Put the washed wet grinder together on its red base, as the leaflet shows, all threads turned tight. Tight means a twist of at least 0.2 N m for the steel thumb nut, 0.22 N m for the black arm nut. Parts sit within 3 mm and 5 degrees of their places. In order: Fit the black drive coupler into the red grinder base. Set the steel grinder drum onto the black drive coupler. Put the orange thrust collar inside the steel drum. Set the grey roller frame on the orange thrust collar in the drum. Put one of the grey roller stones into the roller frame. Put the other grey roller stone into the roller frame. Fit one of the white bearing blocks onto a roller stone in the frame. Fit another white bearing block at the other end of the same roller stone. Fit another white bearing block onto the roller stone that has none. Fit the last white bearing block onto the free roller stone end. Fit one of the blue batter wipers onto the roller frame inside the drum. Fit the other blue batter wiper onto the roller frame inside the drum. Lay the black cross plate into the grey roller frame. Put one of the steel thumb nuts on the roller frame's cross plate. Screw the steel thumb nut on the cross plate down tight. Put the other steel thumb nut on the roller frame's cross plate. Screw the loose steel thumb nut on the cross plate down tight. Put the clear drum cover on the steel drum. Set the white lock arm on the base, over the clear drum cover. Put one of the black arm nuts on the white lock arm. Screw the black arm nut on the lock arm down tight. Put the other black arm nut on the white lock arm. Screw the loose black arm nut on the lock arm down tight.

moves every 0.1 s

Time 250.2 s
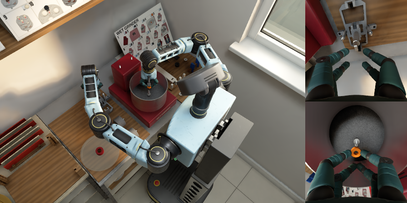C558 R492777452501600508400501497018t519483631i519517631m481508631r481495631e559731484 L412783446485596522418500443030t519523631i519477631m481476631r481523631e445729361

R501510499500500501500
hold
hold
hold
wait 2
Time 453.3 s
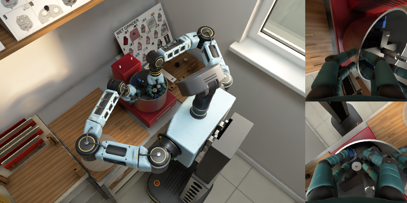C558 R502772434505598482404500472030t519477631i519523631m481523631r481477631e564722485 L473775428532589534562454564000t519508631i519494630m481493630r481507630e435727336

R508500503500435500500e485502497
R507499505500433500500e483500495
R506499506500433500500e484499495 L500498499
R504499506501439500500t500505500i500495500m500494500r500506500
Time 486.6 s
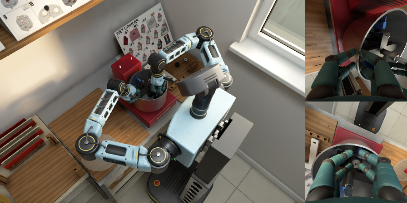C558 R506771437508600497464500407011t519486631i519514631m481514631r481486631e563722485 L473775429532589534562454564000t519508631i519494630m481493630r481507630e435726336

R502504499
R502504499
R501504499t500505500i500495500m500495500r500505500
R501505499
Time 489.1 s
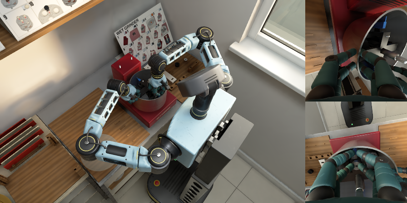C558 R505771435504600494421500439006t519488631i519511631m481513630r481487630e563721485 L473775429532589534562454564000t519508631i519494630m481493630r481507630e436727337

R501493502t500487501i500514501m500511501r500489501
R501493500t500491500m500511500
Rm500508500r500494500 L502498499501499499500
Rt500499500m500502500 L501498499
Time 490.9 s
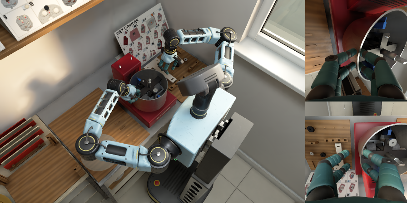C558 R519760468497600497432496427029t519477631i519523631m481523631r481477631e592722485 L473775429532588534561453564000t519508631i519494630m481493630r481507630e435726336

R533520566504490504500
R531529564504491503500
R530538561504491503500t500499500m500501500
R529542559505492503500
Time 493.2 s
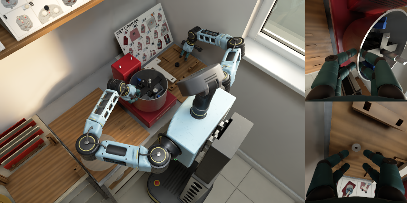C558 R552813539482598507461500408031t519476631i519524631m481524631r481476631e608733479 L473775429532589534561454564000t518508631i519494630m481493630r481507630e435727336

hold
hold
R500499499
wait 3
R500507498r500501500
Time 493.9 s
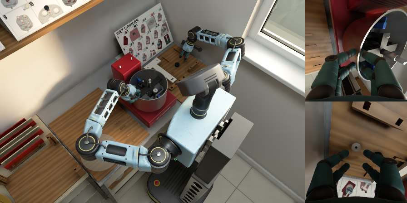C558 R552813539482598507461500408031t519476631i519524631m481524631r481476631e608733479 L473775429532589534561454564000t518508631i519494630m481493630r481507630e435727336

R501515498t500501500i500499500m500499500
R501520498
R501518499r500501500e491501505
R500512499e493499503
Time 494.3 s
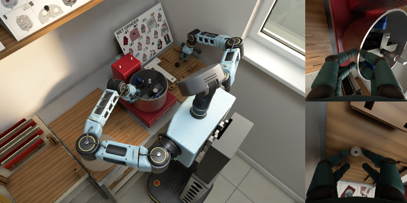C558 R552819539482598507461499408030t519477631i519523631m481523631r481477631e606734480 L473775429532589534561454564000t518508631i519494630m481493630r481507630e435727336

Re495499502
hold
Rt500506500i500496500m500495500r500505500
hold
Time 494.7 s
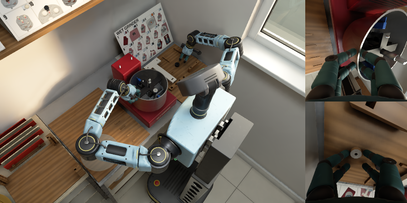C558 R552820539482598507461500408027t519479631i519522631m481522631r481478631e606734480 L473775429532589534561454564000t518508631i519494630m481493630r481507630e435727336

Rt500506500i500496500m500495500r500505500
Rt500501500i500501500m500495500r500505500
Rt500504498i500495498m500495498r500504498
Rt500507497i500489497m500491497r500509497
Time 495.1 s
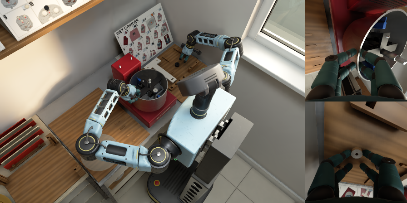C558 R552820539482598507461500408023t519482631i519521631m481516631r481484631e606734480 L473775429532589534561454564000t518508631i519494630m481493630r481507630e435727336

Rt500510496i500484495m500488495r500512495
Ri500484495 Lt501480489i499526484m499526484
Ri500486495m500495498r500505498
Rt500505499i500492498m500503502r500497502
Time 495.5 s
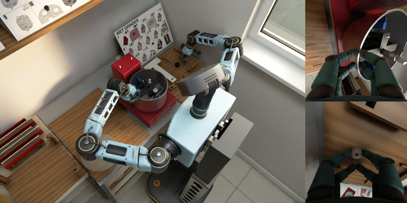C558 R552820539482598507461500408020t519484630i519520631m481507627r481493627e605734480 L473775429532589534561454564000t519508631i519494630m481493630r481507630e435727336

Rm500504502r500496502
hold
hold
R499486497
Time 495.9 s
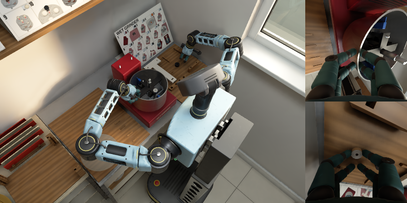C558 R552820539482598507461500408020t519483631i519520631m481510629r481490629e606734480 L473775429532589534561454564000t519508631i519494630m481493630r481507630e435727336

R496473493
R487460482500499500500
R477455471500497500500i500490497m500499499r500501499
R468452461500496500500t500507498i500489497m500498499r500502499
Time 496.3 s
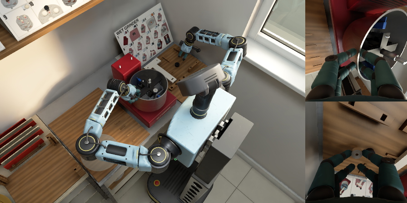C558 R547807533482598507462500407020t519483631i519520631m481510629r481490629e610731478 L473775429532589534561454564000t519508631i519494630m481493630r481507630e435727336

R463451457500495500500t500508497i500487495m500496498r500504498
R461450454500495501500t500509497i500485495m500495498r500505498
R461450454499495501500t500510497i500484495m500495498r500505498
R461449453499495501500t500511497i500483494m500495498r500505498
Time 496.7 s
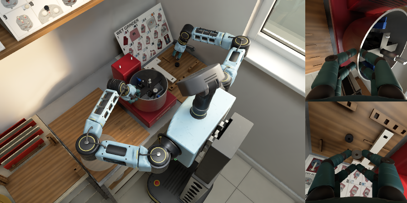C558 R534791518481598507467500405019t519484631i519519631m481507627r481493627e612729477 L473775429532589534561454564000t519508631i519494630m481493630r481507630e435727336

R461449454499495500500t500511496r500505498
R462450454500495500500t500510496r500504498
R461450453500495500500t500509497i500485495m500497499r500503499
R461451453499495501500t500508497m500498499r500502499
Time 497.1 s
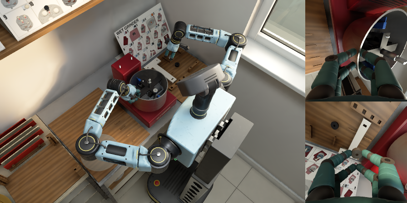C558 R521774503481598507473501404019t519484631i519519631m481507627r481493627e607728480 L473775429532589534561454564000t519508631i519494630m481493630r481507630e435727336

R460453452499495501500i500486495e464488513
R458459449499494501500e460486513
R455467446500494501500m500498499r500502499e454485512
R453479443500494501500e450487510
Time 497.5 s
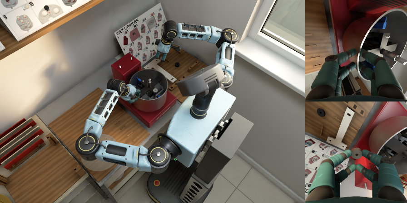C558 R506761486480598505479501402019t519484631i519520631m481507627r481493627e594723484 L473775429532589534561454564000t519508631i519494630m481493630r481507630e435727336

R452489442500494501500i500485495e445488507
R451496441499493501500
R451499441499493501500
R454503445500494501500
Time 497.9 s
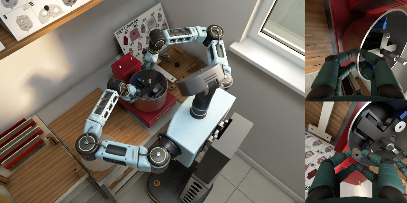C558 R489759466479598503486501401019t519484631i519519631m481507627r481493627e575720486 L473775429532589534561454564000t519508631i519494630m481493630r481507630e435727336

R460508451500495502500
R474517467
R488523483
R497519494499499501500
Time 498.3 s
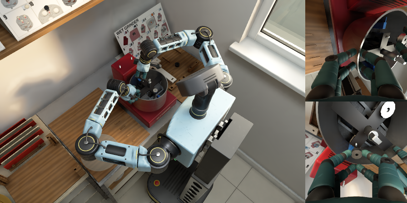C558 R480765456478598503489501401019t519484631i519519631m481507627r481493627e562721484 L473775429532588534561453564000t519508631i519494630m481493630r481507630e435727336

hold
Rt500507498i500487496m500499500r500501500
Rt500504498i500491497m500504501r500496501
Rt500503499i500493498m500505502r500495502
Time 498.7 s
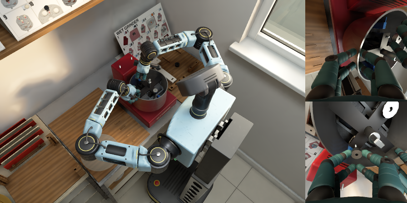C558 R480767456478597502490500401020t519483631i519520631m481507628r481492628e562722484 L473775429532588534561453564000t519508631i519494630m481493630r481507630e435727336

hold
Rt500505499i500492498m500502501r500498501
hold
R502500500i500492497m500499499
hold
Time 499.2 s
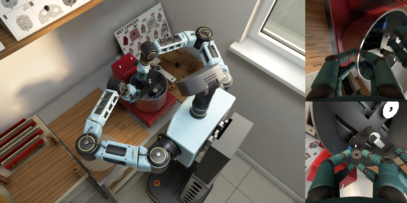C558 R480767456478597502490500401020t519483631i519520631m481511629r481489629e562722485 L473775429532588534561453564000t519508631i519494630m481493630r481507630e435727336

hold
hold
hold
R501503499502500500500
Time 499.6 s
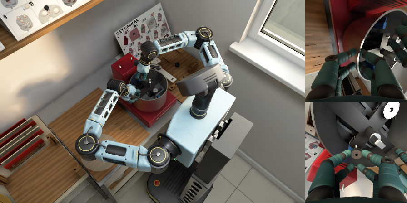C558 R480767456478597502490500401020t519483631i519519631m481510628r481489629e562722485 L473775429532588534561453564000t519508631i519494630m481493630r481507630e435727336

R501506498503500501500
R501508498e500499500
R501507499502500501500
R501506499501500500500
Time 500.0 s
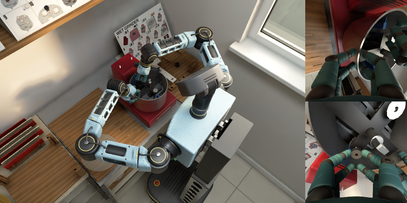C558 R480770456477597505490503401020t519483631i519519631m481510628r481489629e562722485 L473775429532588534561453564000t519508631i519494630m481493630r481507630e435727336

R501505499
R501505499
R501504499
R501503499
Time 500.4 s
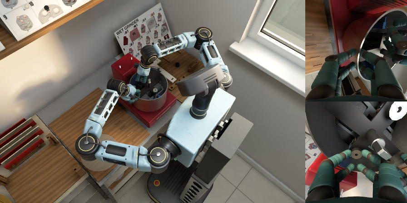C558 R480771456477597505490503401020t519483631i519519631m481510628r481489629e562722485 L473775429532588534561453564000t519508631i519494630m481493630r481507630e435727336

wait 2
Rt500507498i500491498m500499500r500502499
Rt500508497i500489497m500497499r500504498
Rt500509497i500488497m500496499r500505498
R502500500500504500500t500511496i500486495m500494498r500506497
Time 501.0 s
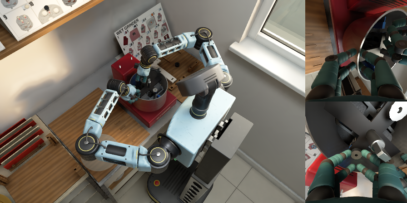C558 R480772456477597505490503401019t518483631i519518631m481508628r481492628e562723485 L473775429532588534561453564000t519508631i519494630m481493630r481507630e435727336

R502500501500512500500i500484494m500494497r500506497
R502501501500520500500t500511496r500505498
R502501502500524500500m500496498
R502502502500525500500
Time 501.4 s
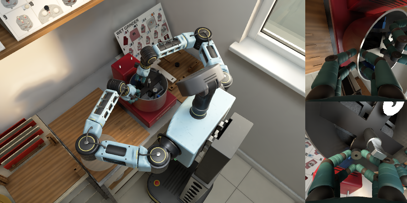C558 R480772457479597509472503404018t518483631i519518630m481506627r481493627e561722484 L473775429532588534561453564000t519508631i519494630m481493630r481507630e435727336

R502502502500524500500
R502501501501520500500
hold
hold
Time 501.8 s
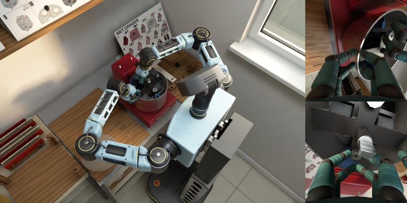C558 R480772458482597514450503413017t518484631i519517630m481506627r481493627e559722484 L473775429532588534561453564000t519508631i519494630m481493630r481507630e435727336

hold
hold
R501498499
R501496499
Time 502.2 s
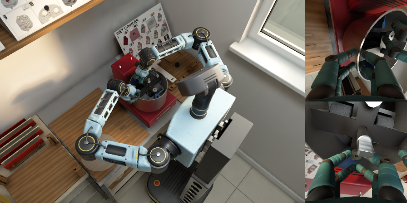C558 R481772458482597515449504414017t518484631i519517630m481506627r481493627e559722484 L473775429532588534561453564000t519508631i519494630m481493630r481507630e435727336

R501494499
R501493500500500501500t500508497i500490497m500501500r500499500
R501494500t500505499i500495499m500505502r500496502
Rt500506498i500492498m500502501r500498501
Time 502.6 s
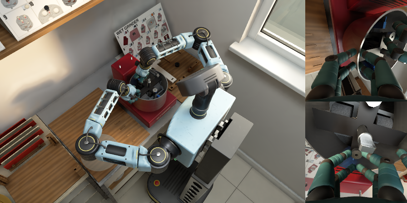C558 R481771458482597515449503414019t519484631i519519631m481509628r481491628e559722484 L473775429532588534561453564000t519508631i519494630m481493630r481507630e435727336

Rt500507498i500489496m500499500r500501500
Rt500507497i500487495m500497499r500503499
Rt500508497i500486494m500496498r500504498
Ri500485494
R500498499
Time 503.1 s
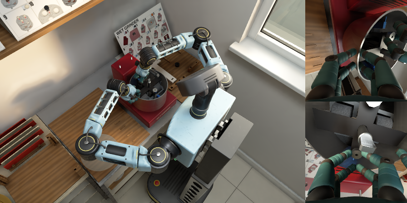C558 R481771458482597515449503414018t519484631i519519631m481507627r481493627e559722484 L473775429532588534561453564000t519508631i519494630m481493630r481507630e435727336

R500501499i500486495
R500502499
hold
R501501499t500507498i500488496m500499500r500501500
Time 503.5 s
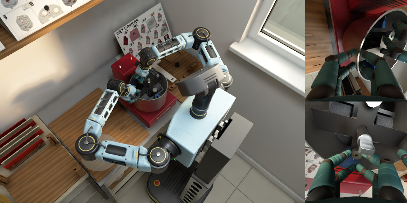C558 R480772458481597515449503414018t519484631i519519631m481507627r481493627e559722484 L473775429532588534561453564000t519508631i519494630m481493630r481507630e435727336

Rt500504499i500492498m500504502r500496502
Rt500503499i500494498m500505502r500495502
hold
R502499500500502500500
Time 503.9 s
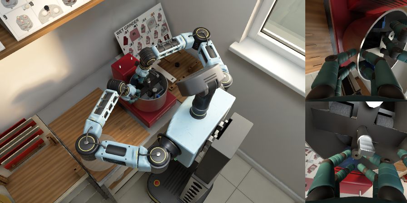C558 R481772458481597515449503414019t519484631i519519631m481511629r481489629e559722484 L473775429532588534561453564000t519508631i519494630m481493630r481507630e435727336

R502500501500511500500i500493498m500501500r500499500
R502500502500523500500t500505499i500492498m500499500r500501500e491497497
R503501503500534500500i500491497m500498499r500502499
R503500504500542500500t500506498i500490497m500496499r500504499
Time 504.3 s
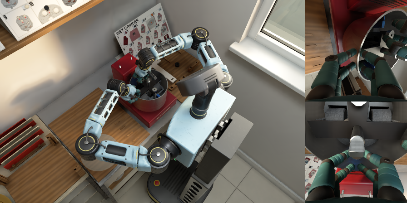C558 R481772459485597518432503427018t519484631i519519631m481511629r481489629e557722483 L473775429532588534561453564000t519508631i519494630m481493630r481507630e435727336

R504501504500545500500t500507497i500488496m500496498r500504498
R505501503500546500500i500487496m500496499r500504499e484498494
R505501503501545500500t500507498i500487495m500497499r500503499e487497495
R505500502501541500500t500505498i500489496e488497495
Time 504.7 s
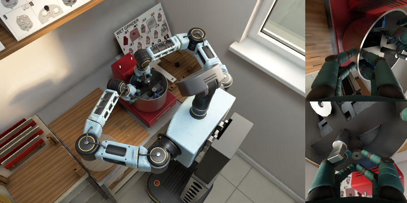C558 R483772460498597523403503478017t519485631i519519631m481507628r481493628e553721482 L473775429532588534561453564000t519508631i519494630m481493630r481507630e435727336

R504500502501528500500t500502500i500496499m500500499r500500499
R502500501500515500500t500499500i500501500m500502500r500498500
Rt500497500i500504500m500504500r500496500
Rt500495500i500505500m500506501r500494501
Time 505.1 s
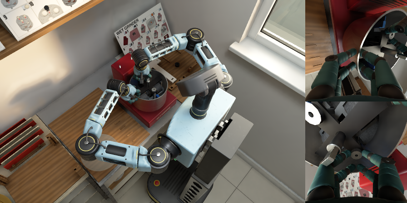C558 R483772461503597523400504497023t519482631i519521631m481509628r481490628e551721481 L473775429532588534561453564000t519508631i519494630m481493630r481507630e435727336

R501500499t500494500i500506500m500510502r500490502
Ri500503500m500510502r500490502
Rt500498500i500499500m500509502r500491502
R501499499500498501500m500506502
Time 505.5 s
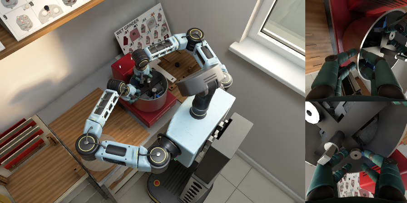C558 R483773460503597523400504497031t519477631i519524631m481520630r481480630e551721481 L473775429532588534561453564000t519508631i519494630m481493630r481507630e435727336

R500499500498491502500
R499498500495481503500r500498501
R497498499495464502500
R495499497497448501500
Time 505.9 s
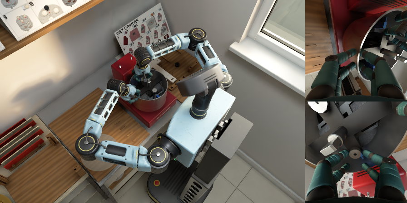C558 R482772460495598518405501470029t519477631i519523631m481522631r481477631e554722482 L473775429532588534561453564000t519508631i519494630m481493630r481507630e435727336

R494499495499438500500e514501505
R494499494500434500500
R495499492500433500500
R496499492500434501500t500505500i500496500m500495500r500505500
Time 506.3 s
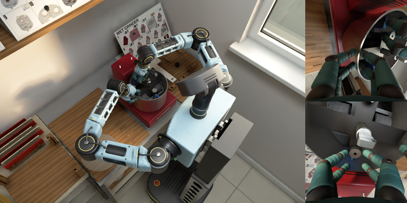C558 R479772458484598509453500412029t519477631i519523631m481522631r481477631e558722484 L473775429532588534561453564000t519508631i519494630m481493630r481507630e435727336

R498499492500444501500
R500500494500458500500t500505500i500496500m500495500r500505500
R501499497500482500500t500499500i500496500m500495500r500505500
R501500500500505500500t500501500i500499500m500499500r500501500
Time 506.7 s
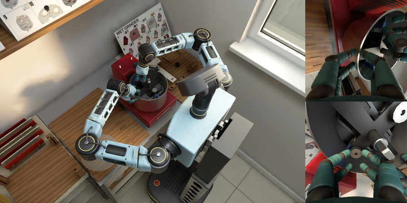C558 R479772457481598501494500400022t519480631i519519631m481516631r481484631e560724484 L473775429532588534561453564000t519508631i519494630m481493630r481507630e435727336

R502499503500532500500t500509497i500489496m500489496r500511496e497495499
R503500505500551500500t500518493i500478490m500479490r500521490
R505499506500563500500t500521490i500470484m500472484r500528484
R506499506500566500500t500519491i500472486m500481489r500519489
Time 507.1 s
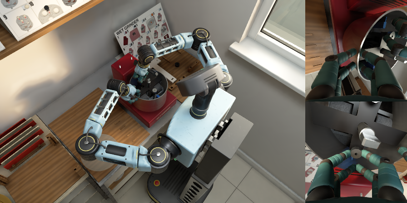C558 R480772459485598511441500419017t518484630i519517630m481505627r481495626e559723484 L473775429532589534561453564000t519508631i519494630m481493630r481507630e435727336

R507499505501568500500t500519492m500484491r500516491e485495495
R508499504501566500500t500514495i500479491m500488494r500512494e486494495
R508499502501556500500t500505498i500492497m500496498r500504498e487494495
R506499501500542500500t500499500i500501500m500501500r500499500
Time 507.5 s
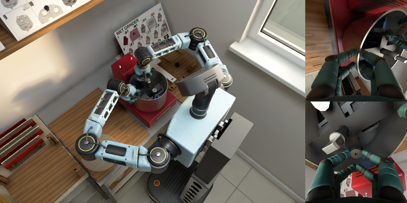C558 R482772461495598518404500473018t518483630i519518630m481505627r481494627e555721482 L473775429532588534561453564000t519508631i519494630m481493630r481507630e435727336

R503499500500518500500t500497500i500503500m500503500r500497500
R500499499500495500500t500496500i500504500m500504500r500496500
R497499497500468500500
R495500496500449500500i500501500m500504501r500496501
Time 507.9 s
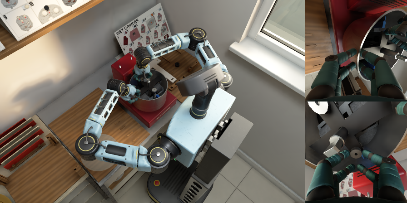C558 R482772460495598518405500470027t518478630i519522630m481510627r481490627e554721482 L473775429532588534561453564000t519508631i519494630m481493630r481507630e435727336

R494500495500438500500m500509502r500492502
R495499494500434501500i500501500m500510503r500490503e512504504
R496499492500433501500m500509503r500491503e513502504
R497499492500434501500t500504500i500496500m500500502r500500502
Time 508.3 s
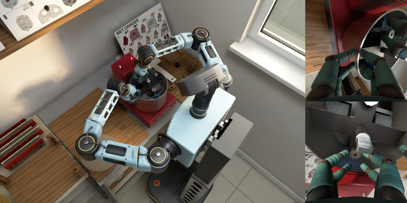C558 R480772458483598509453500412028t518478630i519522631m481519630r481481630e558723484 L473775429532588534561453564000t519508631i519494630m481493630r481507630e435726336

R498499492500444500500i500496500m500498501r500502501
R499499494500458500500t500501501i500496501m500497501r500503501
R500499497500482500500t500498500i500496500m500497500r500503500
R501500500500505500500i500496500
